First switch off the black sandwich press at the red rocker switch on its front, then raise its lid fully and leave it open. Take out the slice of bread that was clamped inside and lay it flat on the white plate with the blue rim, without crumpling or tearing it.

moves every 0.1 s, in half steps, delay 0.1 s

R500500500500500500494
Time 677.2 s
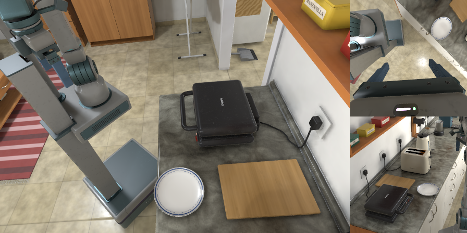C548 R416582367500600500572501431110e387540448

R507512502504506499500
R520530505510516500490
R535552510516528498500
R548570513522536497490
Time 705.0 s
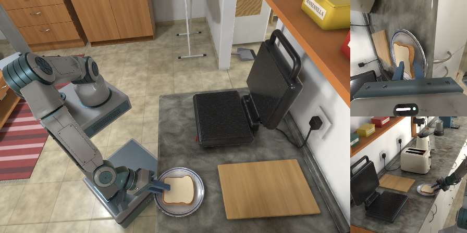C548 R475688332576565501435576499024e393581373

R461446499
R465424498500500500521
R473406500
R482400502500500500510
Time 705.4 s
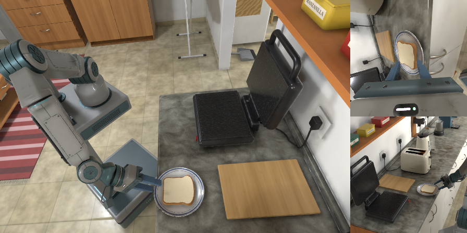C548 R466675332576564501436576499050e389570382

R488414501
R492438502
R496468499
R500488498
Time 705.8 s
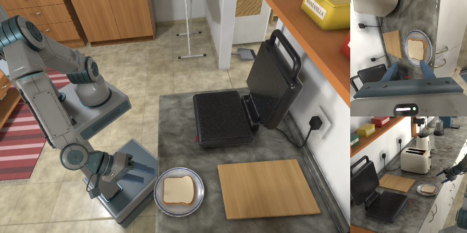C548 R463659332576565501435576499060e390562390

hold
hold
hold
hold
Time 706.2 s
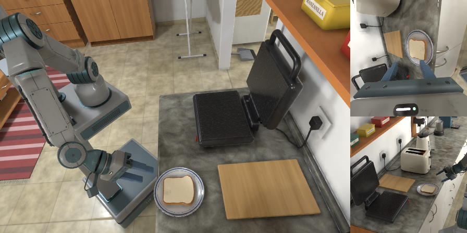C548 R464659332576565501435576499060e390562390

hold
hold
hold
hold
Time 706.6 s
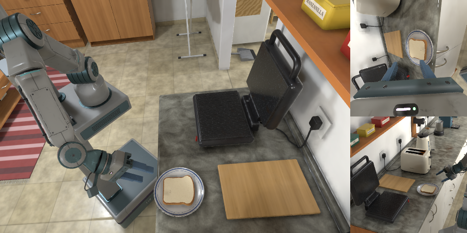C548 R464659332576564501436576499060e390562390

hold
hold
hold
hold
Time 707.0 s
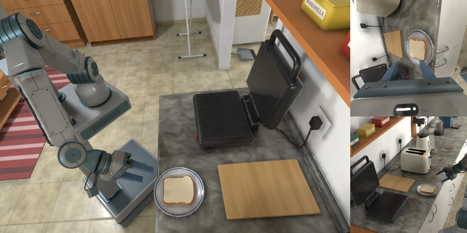C548 R464659332576564501436576499060e390562390

done
